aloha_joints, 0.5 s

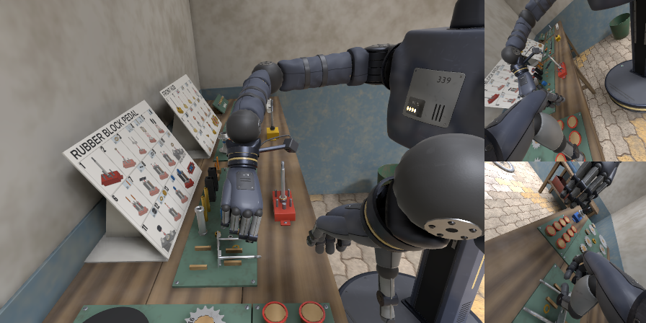R joints 88 19 -98 81 92 -43 -21, 589 50 68, 18 -4 -98, 20 98 0, 1, tips 18 34 104, 19 57 105, 7 43 72, -10 40 64, -21 39 58. L joints 52 48 -29 92 99 -102 -59, 496 265 140, 1 0 -100, 11 99 0, 96, tips 15 12 123, 21 -106 124, 4 -106 125, -13 -107 122, -28 -104 102. Torso joints 643. Base. Camera 708 494 447, -24 -87 -42, -95 30 -7
[0.906, 0.837, -0.515, 1.612, 1.728, -1.784, -1.037, 1.00, 0.015, 0.012, 0.123, 0.021, -0.106, 0.124, 0.004, -0.106, 0.125, -0.013, -0.107, 0.122, -0.028, -0.104, 0.102, 1.535, 0.324, -1.706, 1.412, 1.600, -0.757, -0.358, 0.01, 0.018, 0.034, 0.104, 0.019, 0.057, 0.105, 0.007, 0.043, 0.072, -0.010, 0.040, 0.064, -0.021, 0.039, 0.058, 0.643, 0.000, 0.000, 0.000]

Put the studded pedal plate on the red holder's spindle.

[0.906, 0.837, -0.515, 1.612, 1.728, -1.785, -1.036, 1.00, 0.015, 0.012, 0.123, 0.021, -0.106, 0.124, 0.004, -0.106, 0.125, -0.013, -0.107, 0.122, -0.028, -0.104, 0.102, 1.498, 0.321, -1.729, 1.420, 1.539, -0.717, -0.329, 0.07, 0.018, 0.031, 0.107, 0.018, 0.063, 0.108, 0.007, 0.043, 0.075, -0.010, 0.040, 0.067, -0.021, 0.039, 0.060, 0.643, 0.000, 0.000, 0.000]
